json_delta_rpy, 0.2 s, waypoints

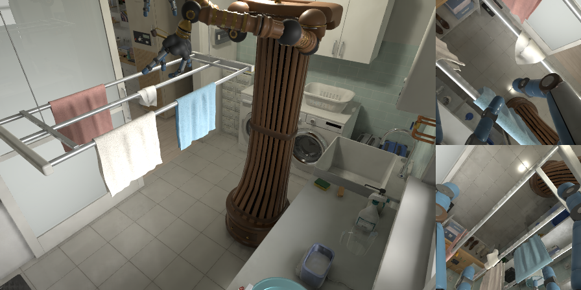R 517 -480 1922, 0 0 -100, 0 100 0, 195, tips 0 -110 179, 109 0 179, 0 109 179, -109 0 179. L 840 -113 1743, 18 -42 -89, -1 -90 43, 26, tips 0 23 178, 146 0 158, 0 -23 179, -146 0 158. Camera 1679 827 2177, -65 -51 -56, -61 79 0

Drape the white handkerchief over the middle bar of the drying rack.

{"right": {"position": {"x": -0.4, "y": 0.2, "z": 0.2}, "rotation": {"roll": -0.1, "pitch": -0.1, "yaw": 0.0}}, "left": {"position": {"x": -1.2, "y": 8.9, "z": 13.1}, "rotation": {"roll": 0.1, "pitch": 0.3, "yaw": 0.0}, "thumb": {"thumb_x": 0.0, "thumb_y": 0.5, "thumb_z": -0.1}, "index": {"index_x": -0.4, "index_y": 0.0, "index_z": -0.5}, "middle": {"middle_x": -0.7, "middle_y": -0.1, "middle_z": -0.2}, "ring": {"ring_x": 0.5, "ring_y": 0.0, "ring_z": 0.8}}}
